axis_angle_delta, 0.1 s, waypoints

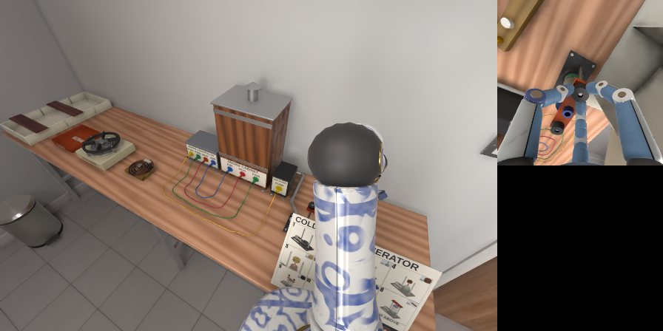R 453 -142 981, 0 0 -100, -89 46 0, 22, tips 0 -19 146, 18 9 146, -15 11 146. Base. Camera 23 157 1609, 73 4 -69, 6 -100 0

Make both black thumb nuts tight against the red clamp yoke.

position: -0.1 0.0 0.0; rotation: 0.12 0.71 -0.69 0.1; gripper: 2.1; thumb: 0.0 0.0 0.0; index: 0.0 0.0 0.0; middle: 0.0 0.0 -0.1
base: 0.0 0.0 0.0
